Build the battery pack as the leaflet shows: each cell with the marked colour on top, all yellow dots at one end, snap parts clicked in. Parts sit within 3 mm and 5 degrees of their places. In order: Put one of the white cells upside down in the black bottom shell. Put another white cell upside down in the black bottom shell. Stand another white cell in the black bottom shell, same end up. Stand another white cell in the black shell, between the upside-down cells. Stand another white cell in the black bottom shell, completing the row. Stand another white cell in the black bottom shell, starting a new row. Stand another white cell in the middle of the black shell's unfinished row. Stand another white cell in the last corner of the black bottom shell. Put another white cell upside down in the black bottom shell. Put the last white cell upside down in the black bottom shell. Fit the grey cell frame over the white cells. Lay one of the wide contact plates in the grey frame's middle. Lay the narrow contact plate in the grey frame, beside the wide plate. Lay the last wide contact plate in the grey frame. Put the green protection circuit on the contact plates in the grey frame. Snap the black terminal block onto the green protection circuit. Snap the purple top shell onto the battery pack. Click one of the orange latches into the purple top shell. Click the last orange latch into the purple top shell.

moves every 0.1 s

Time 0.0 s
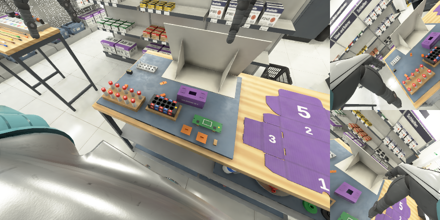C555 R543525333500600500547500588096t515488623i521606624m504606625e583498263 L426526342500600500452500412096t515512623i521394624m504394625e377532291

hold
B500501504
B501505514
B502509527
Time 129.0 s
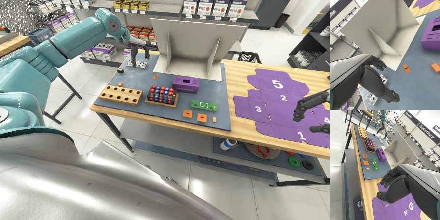C555 R593562287500600500455500589022t515528624i523565625m506565625e626542204 L467586395500600499442499418082t515502625i524405626m506405626e404546321

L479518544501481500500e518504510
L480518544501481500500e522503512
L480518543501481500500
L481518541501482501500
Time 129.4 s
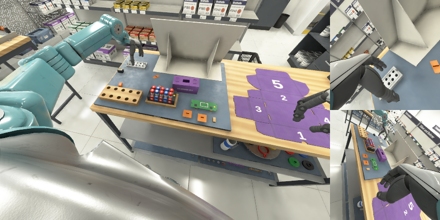C555 R593562287500600500455500589022t515528624i523565625m506565625e626542204 L458594413501600499467499406082t515502625i524405626m506405626e413548326

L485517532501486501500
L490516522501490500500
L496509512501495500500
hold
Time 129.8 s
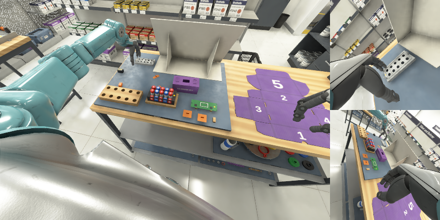C555 R593562287500600500455500589022t515528624i523565625m506565625e626542204 L454599421500600499478500402082t515502625i524405626m506405626e423549330

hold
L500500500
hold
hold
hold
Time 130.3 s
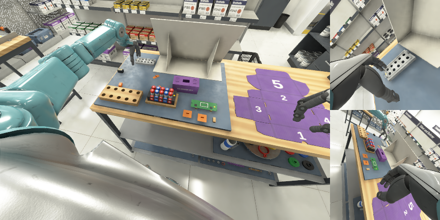C555 R593562287500600500455500589022t515528624i523565625m506565625e626542204 L454599421500600500478500402082t515502625i524405626m506405626e423549330

L505496491500504500500
L510491481500508500500
L514486470500513500500
L518483463500516500500
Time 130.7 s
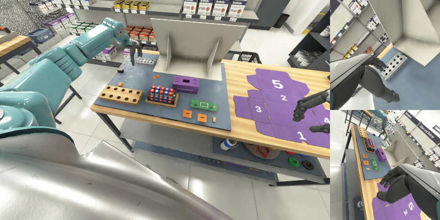C555 R593562287500600500455500589022t515528624i523565625m506565625e626542204 L457596416500600500471500404082t515502625i524405626m506405626e416549327

L521481458500518500500
L522480457499519499500
L522480457499519499500
L522480457499520500500
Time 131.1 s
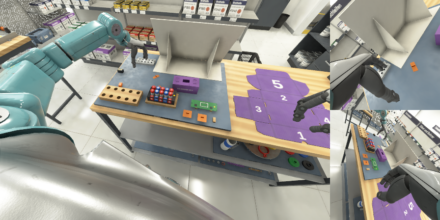C555 R593562287500600500455500589022t515528624i523565625m506565625e626542204 L466588396500600501445501417082t515502625i524405626m506405626e406547322

L522480457499520500500e486489493
L522480457499519500500
L522480457499519499500
L522480457499519499500
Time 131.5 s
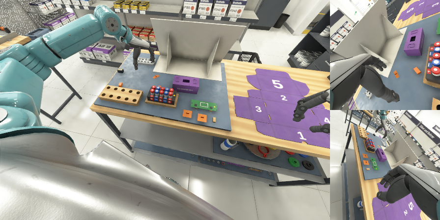C555 R593562287500600500455500589022t515528624i523565625m506565625e626542204 L475579378500600501424500435082t515502625i524405626m506405626e401543319

L521479457499519500500
L522479457499520500500
L522480458499520500500
L522480458499519499500
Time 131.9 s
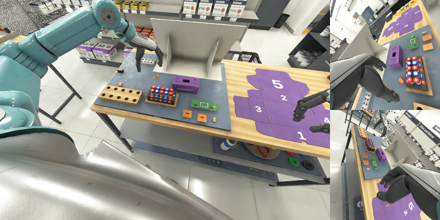C555 R593562287500600500455500589022t515528624i523565625m506565625e626542204 L484571360500600500409500459082t515502625i524405626m506405626e400542320

L522480458500519499500
L521481460500518500500
L517485467499515500500
L512489475499511500500
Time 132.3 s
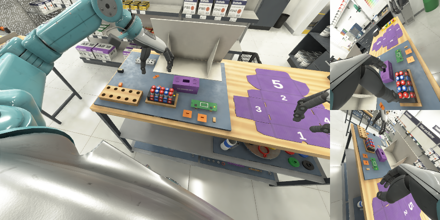C555 R593562287500600500455500589022t515528624i523565625m506565625e626542204 L492563344500600501402500483082t515502625i524405626m506405626e404541322

L506494486499506500500
hold
hold
hold
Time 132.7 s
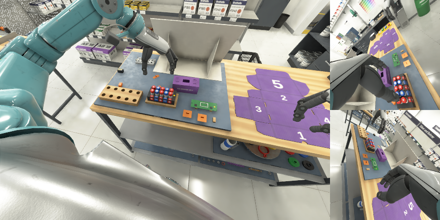C555 R593562287500600500455500589022t515528624i523565625m506565625e626542204 L494562340500600500401500488082t515502625i524405626m506405626e406541323

hold
B500501499
B500508490
L500500500 B500520473
B500532455
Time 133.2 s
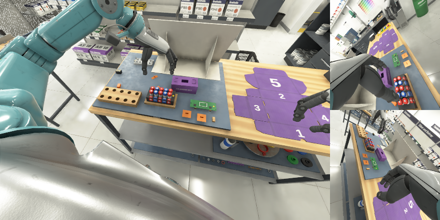C555 R593562287500600500455500589022t515528624i523565625m506565625e626542205 L494562341500600500401500488082t515502625i524405626m506405626e405541324

B501541444
B501544441
B501540445
B501531456
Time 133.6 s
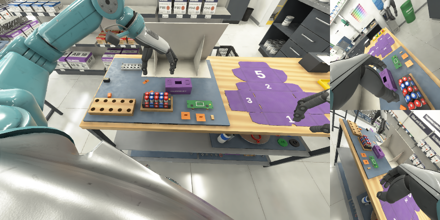C555 R593562287500600500455500589022t515528624i523565625m506565625e627542204 L494562340500600500401500488082t515502625i524405626m506405626e406541323

B501519473
hold
hold
hold
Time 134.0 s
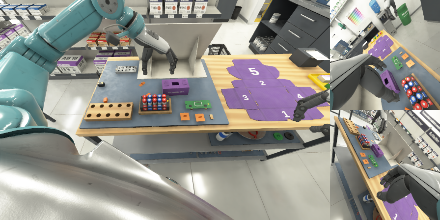C555 R593562287500600500455500589022t515528624i523565625m506565625e626542204 L494562340500600500401500488082t515502625i524405626m506405626e406541323

hold
hold
hold
hold
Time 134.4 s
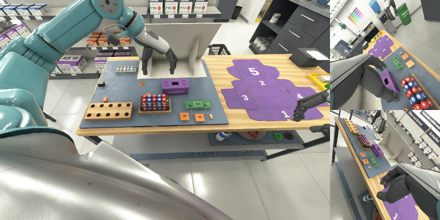C555 R593562287500600500455500589022t515528624i523565625m506565625e626542204 L494562340500600500401500488082t515502625i524405626m506405626e406541323

L495503506500496500500
L489507513500492500500
L482511521500487500500
L479513526500483500500
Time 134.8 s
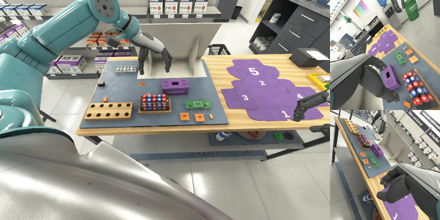C555 R593562287500600500455500589022t515528624i523565625m506565625e626542204 L488565347500600499403500474082t515502625i524405626m506405626e402541321

L476514529500481500500
L475515529500481500500
L475515529501481500500
L476516529501481500500
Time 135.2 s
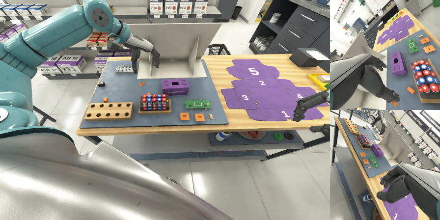C555 R593562287500600500455500589022t515528624i523565625m506565625e627542204 L480571358500600499412500452082t515502625i524405626m506405626e396540316

L476516529500481500500
L475515530500481500500
L475515530501481501500
L476515529501481501500
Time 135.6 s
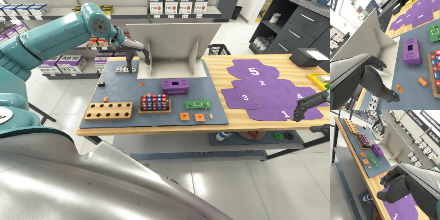C555 R593562287500600500455500589022t515528624i523565625m506565625e627542204 L469577370500600500429500430082t515502625i524405626m506405626e393540313

L476515529500481500500
L475515529500481500500
L475515529501481500500
L476515529501481500500
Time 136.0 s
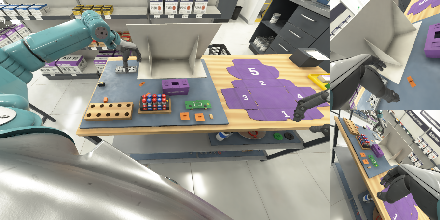C555 R593562287500600500455500589022t515528624i523565625m506565625e626542204 L458584384500600500454500411082t515502625i524405626m506405626e393542313

L476515529500481500500
L476516529500481501500
L476516530500481501500e509505507
L476515529501481501500
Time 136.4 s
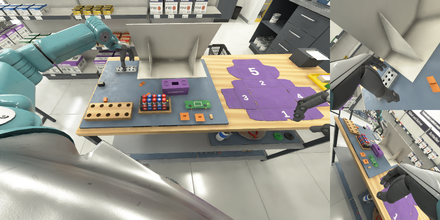C555 R593562287500600500455500589022t515528624i523565625m506565625e626542204 L448591396500600499480499402082t515502625i524405626m506405626e396544315

L476514529501482500500
L477515527501483500500
L482515522501486501500
L488514515500490501500
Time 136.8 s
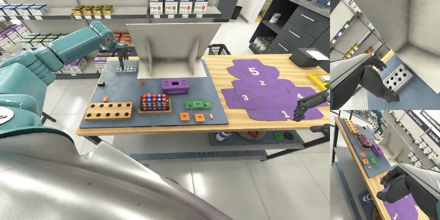C555 R593562287500600500455500589022t515528624i523565625m506565625e627542204 L439597406500600500502500400082t515502625i524405626m506405626e401547319

L494509507
L498503502501498500500
hold
L500500500500500500500
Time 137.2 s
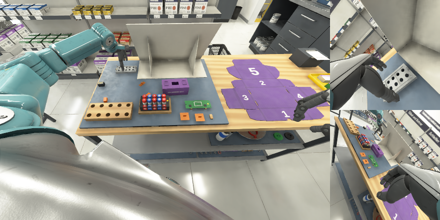C555 R593562287500600500455500589022t515528624i523565625m506565625e627542204 L438598408500600500506500400082t515502625i524405626m506405626e403548320

hold
hold
hold
L502509501
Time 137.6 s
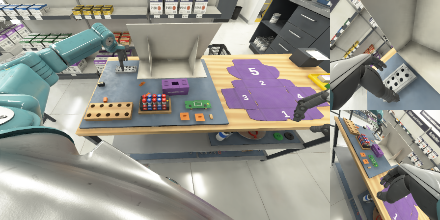C555 R593562287500600500455500589022t515528624i523565625m506565625e626542204 L438599408500600500505500400082t515502625i524405626m506405626e403548320

L503519502
L502523501500501500500
L500519500
L500511500
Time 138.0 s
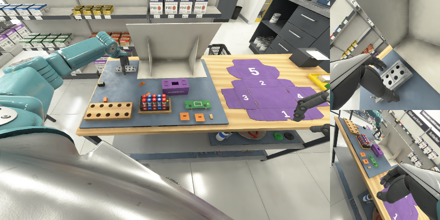C555 R593562287500600500455500589022t515528624i523565625m506565625e626542204 L439606408500600500505500400082t515502625i524405626m506405626e404551320

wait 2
L500500500
hold
Lt500496500i500504500m500504500
hold
Lm500504500
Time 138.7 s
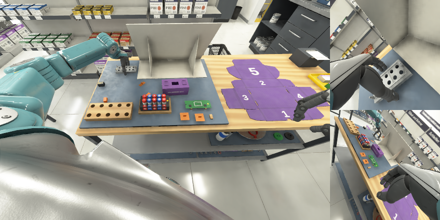C555 R593562287500600500455500589022t515528624i523565625m506565625e626542204 L439607408500600500505500400077t515499625i523408626m506407626e405552320

Lt500497500i500504500m500505500
Lt500497500
Lt500497500i500504500m500505500
Lt500497500i500504500m500505500
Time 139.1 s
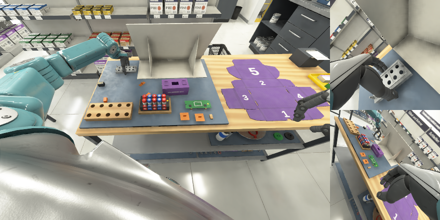C555 R593562287500600500455500589022t515528624i523565625m506565625e626542204 L439607408500600500505500400069t515496625i523412626m506412626e405552320

Lt500497500i500504500m501505500
Lt500497500i500504500m501505500
Lt500497500i500504500m500505500
Lt500497500i500504500m500505500
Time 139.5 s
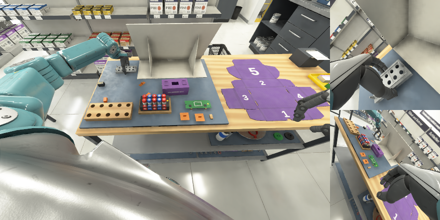C555 R593562287500600500455500589022t515528624i523565625m506565625e626542204 L439607408500600500505500400060t515493625i523417626m507418626e405552320

Lt500496500i500504500m500506500
Li500504500m500502500
Lt500501500i500505500m500500499
Lt499500500i500501500m500502500
Lt500489499i500504499m500506498
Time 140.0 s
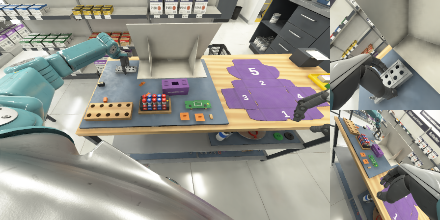C555 R593562287500600500455500589022t515528624i523565625m506565625e626542204 L439607408500600500505500400057t515493625i524421626m507421626e405552320

Lt501478498i499508499m500511498
Lt502471496i499512498m499513497
Lm499513497
L500499500t502472495i499514498m499515496
L501495499500501500500
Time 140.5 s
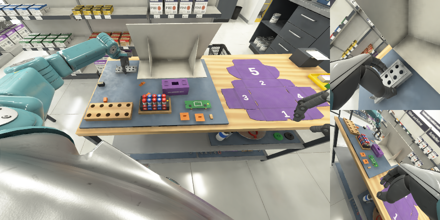C555 R593562287500600500455500589022t515528624i523565625m506565625e626542204 L439607408500600500505500400053t516490624i523422625m506422625e405552320

L503489496500504500500
L505485492500509500500
L507485488500515500500
L510487486500519500500
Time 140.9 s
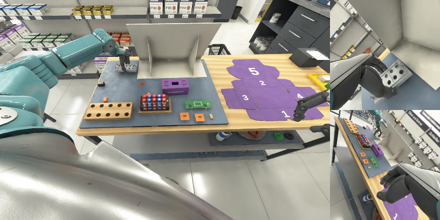C555 R593562287500600500455500589022t515528624i523565625m506565625e626542204 L441602405500600500492500400053t516490624i523422625m506422625e401549318

L511488485500520500500
L510488484500520500500
L510488483500520499500
L510488484499520499500
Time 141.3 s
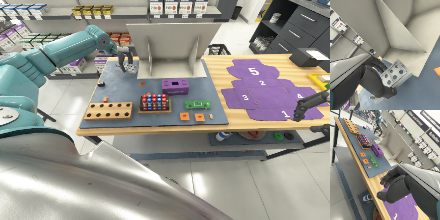C555 R593562287500600500455500589022t515528624i523565625m506565625e626542204 L445597398500600501464501407053t516490624i523422625m506422625e396546315

L511488484499520500500
L511488485500520500500
L511488484500520500500
L510488484500520500500
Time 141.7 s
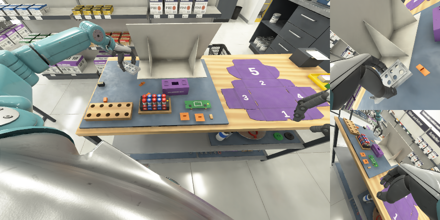C555 R593562287500600500455500589022t515528624i523565625m506565625e626542204 L450592392500600500439500421053t516490624i523422625m506422625e394544314

L511488484500520500500
L511488484499520500500
L511488484499520500500
L511489484499520500500
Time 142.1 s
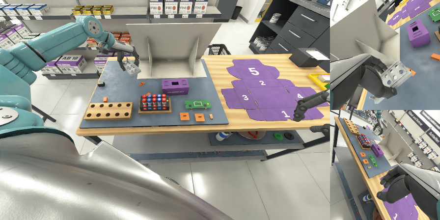C555 R593562287500600500455500589022t515528624i523565625m506565625e626542204 L454587385500600500418500442053t516490624i523422625m506422625e394543314

L510488485500520500500e502495503
L510488485500520500500e503496503
L510488484500519500500
L511489484499520500500
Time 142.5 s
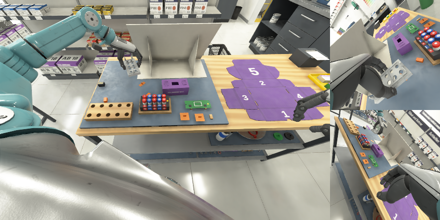C555 R593562287500600500455500589022t515528624i523565625m506565625e626542204 L458583379500600501407500464053t516490624i523422625m506422625e395542315

L511488484499520500500t500472496m500515496
L511489485500520500500
L511493484500520500500
L511497484499520500500
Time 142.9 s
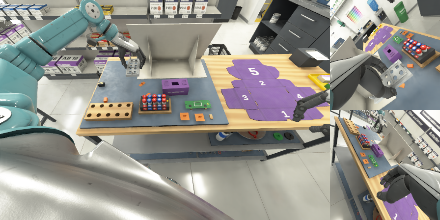C555 R593562287500600500455500589022t515528624i523565625m506565625e626543204 L463578372500600501400500496053t514490625i523422625m507422625e398543318

L511501484499519500500
L511504484500519500500
L510505484500520500500
L510504484499520500500t503472495
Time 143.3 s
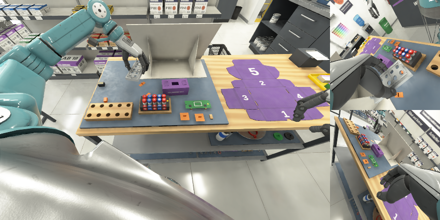C555 R593562287500600500455500589022t515528624i523565625m506565625e626543204 L468579365500600501403500525053t514490625i523422625m507422625e402545320

L511504484499520500500
L511505484500520500500
L511505484500520500500
L511504484500520500500
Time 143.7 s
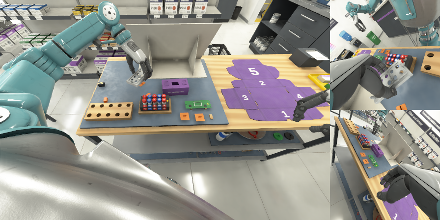C555 R593562287500600500455500589022t515528624i523565625m506565625e626543204 L472581358500600500414500552053t515490624i523422625m507422625e407548323

L511504484500520500500
L511504484500520500500e513502507
L511504484500519500500e513501507
L510505485500519500500
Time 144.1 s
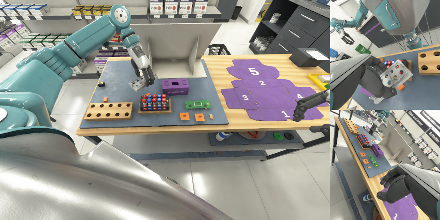C555 R593562287500600500455500589022t515528624i523565625m506565625e626542204 L476583352500600500430500572053t515490624i523422625m507422625e413549326

L510505484499520500500
L511504484499520500500
L511504484500520500500
L511505484500520500500e514500506
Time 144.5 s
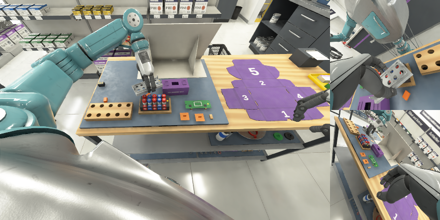C555 R593562287500600500455500589022t515528624i523565625m506565625e626542204 L481585345501600500457500590053t515490624i523422625m507422625e419551328

L511505484500520500500e513494507
L510504485500519500500e512490507
L510504485500519500500e513492506
L509505486500517500500e513494505
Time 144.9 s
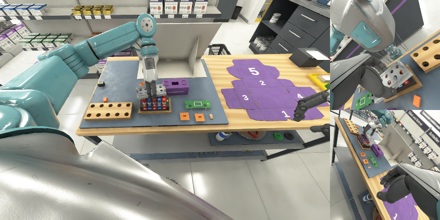C555 R593562287500600500455500589022t515528624i523565625m506565625e626542204 L485587338500600500484500599053t515490624i523422625m507422625e424548330

L508507489500513500500e510497503
L504506493500508500500e506498502
hold
hold
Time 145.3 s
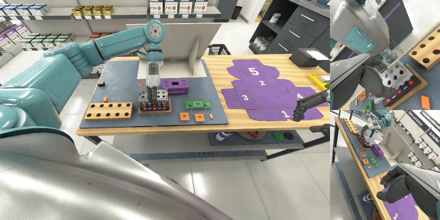C555 R593562287500600500455500589022t515528624i523565625m506565625e626542204 L487589335500600500497500600053t515490624i523422625m507422625e427547331

hold
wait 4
L501501500500501500500
L502502500
L502503500
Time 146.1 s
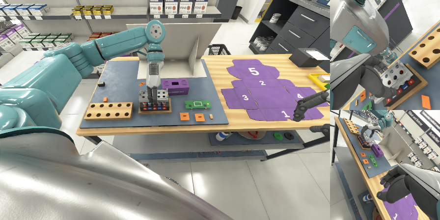C555 R593562287500600500455500589022t515528624i523565625m506565625e627542204 L488589335501600500498500600053t515490624i523422625m507422625e428547331

hold
L500502500
L500503500
L500504500
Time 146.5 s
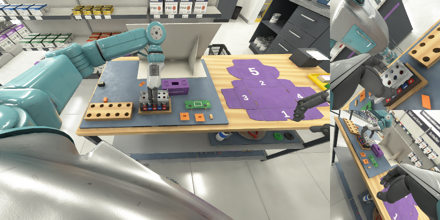C555 R593562287500600500455500589022t515528624i523565625m506565625e626542204 L488590335500600500498500600053t515490624i523422625m507422625e428548331

L500505500
L500505500
L500505500
hold
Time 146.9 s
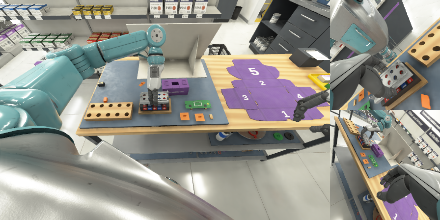C555 R593562287500600500455500589022t515528624i523565625m506565625e626542204 L488592335500600500498500600053t515490624i523422625m507422625e428549331

hold
hold
L499500500
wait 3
Lt501486499i499507499m500508498
Lt501500500i500501500m500501500
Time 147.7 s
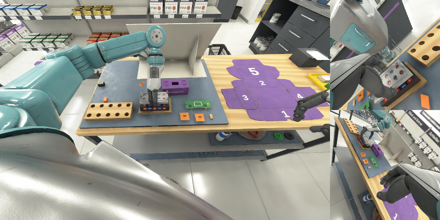C555 R593562287500600500455500589022t515528624i523565625m506565625e626542204 L488593335500600500498500600053t515490624i523422625m507422625e428549331

Lt500501500i500499500m500499500
Lt500501500i500498500m500498500
Lt500501500i500497500m500497500
L500498500t500502500i500497500m500497500
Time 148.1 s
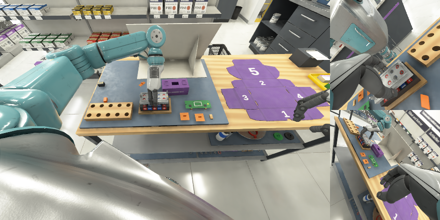C555 R593562287500600500455500589022t515528624i523565625m506565625e626542204 L488593335500600500498500600058t516493624i523420625m507420625e428549331

L500490500t500506500i500491500m500491500
L500481500t499505500i500491500m500491500e500487503
L501474500t499502500e500481504
L501474500e500482503
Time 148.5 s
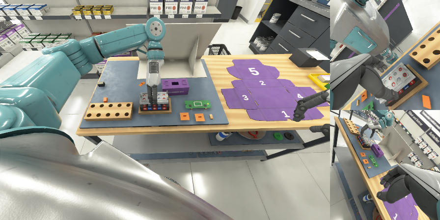C555 R593562287500600500455500589022t515528624i523565625m506565625e626542204 L488587335500600500498500600071t515498624i523411626m507411625e428544332

L500483500t500499500
hold
hold
L500500500
hold
